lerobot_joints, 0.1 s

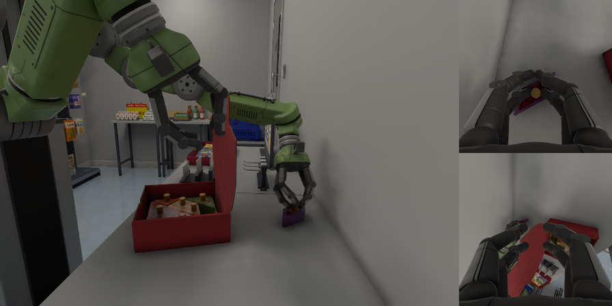R joints 16 -12 78 68 93 -151 -142, 540 -210 1029, 37 38 -85, -80 -33 -50, 24, tips 18 -20 146, 18 20 147, -18 20 147, -18 -20 146. L joints -2 52 14 13 61 -86 31, 708 38 817, 13 -56 -82, -97 -22 0, 0, tips 18 5 147, 18 -9 147, -18 -14 147, -18 16 147. Torso joints 670. Base. Camera 654 -579 1083, -19 96 -23, 98 20 1
{"right_j1.pos": 16.4, "right_j2.pos": -11.8, "right_j3.pos": 78.3, "right_j4.pos": 67.6, "right_j5.pos": 93.4, "right_j6.pos": -151.1, "right_j7.pos": -141.5, "right_grip.pos": 19, "right_thumb_x.pos": 18.4, "right_thumb_y.pos": -19.8, "right_thumb_z.pos": 146.3, "right_index_x.pos": 18.4, "right_index_y.pos": 20.0, "right_index_z.pos": 146.7, "right_middle_x.pos": -18.4, "right_middle_y.pos": 20.5, "right_middle_z.pos": 146.5, "right_ring_x.pos": -18.4, "right_ring_y.pos": -20.3, "right_ring_z.pos": 146.5, "left_j1.pos": -1.7, "left_j2.pos": 51.8, "left_j3.pos": 14.2, "left_j4.pos": 13.2, "left_j5.pos": 60.9, "left_j6.pos": -86.4, "left_j7.pos": 30.7, "left_grip.pos": 0, "left_thumb_x.pos": 18.4, "left_thumb_y.pos": 5.3, "left_thumb_z.pos": 147.1, "left_index_x.pos": 18.4, "left_index_y.pos": -9.4, "left_index_z.pos": 146.9, "left_middle_x.pos": -18.4, "left_middle_y.pos": -14.2, "left_middle_z.pos": 146.6, "left_ring_x.pos": -18.4, "left_ring_y.pos": 16.0, "left_ring_z.pos": 147.0, "t1.pos": 669.7, "forward.pos": 0.0, "left.pos": 0.0, "turn_left.pos": 0.0}

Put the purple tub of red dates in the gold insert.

{"right_j1.pos": 16.4, "right_j2.pos": -11.8, "right_j3.pos": 78.3, "right_j4.pos": 67.6, "right_j5.pos": 93.4, "right_j6.pos": -151.1, "right_j7.pos": -141.5, "right_grip.pos": 19, "right_thumb_x.pos": 18.4, "right_thumb_y.pos": -19.8, "right_thumb_z.pos": 146.3, "right_index_x.pos": 18.4, "right_index_y.pos": 19.9, "right_index_z.pos": 145.9, "right_middle_x.pos": -18.4, "right_middle_y.pos": 20.6, "right_middle_z.pos": 147.1, "right_ring_x.pos": -18.4, "right_ring_y.pos": -20.4, "right_ring_z.pos": 146.4, "left_j1.pos": -1.7, "left_j2.pos": 51.8, "left_j3.pos": 14.2, "left_j4.pos": 13.2, "left_j5.pos": 60.9, "left_j6.pos": -86.4, "left_j7.pos": 30.7, "left_grip.pos": 0, "left_thumb_x.pos": 18.4, "left_thumb_y.pos": 4.2, "left_thumb_z.pos": 147.0, "left_index_x.pos": 18.4, "left_index_y.pos": -6.4, "left_index_z.pos": 146.9, "left_middle_x.pos": -18.4, "left_middle_y.pos": -13.2, "left_middle_z.pos": 146.6, "left_ring_x.pos": -18.4, "left_ring_y.pos": 14.0, "left_ring_z.pos": 147.0, "t1.pos": 669.7, "forward.pos": 0.0, "left.pos": 0.0, "turn_left.pos": 0.0}
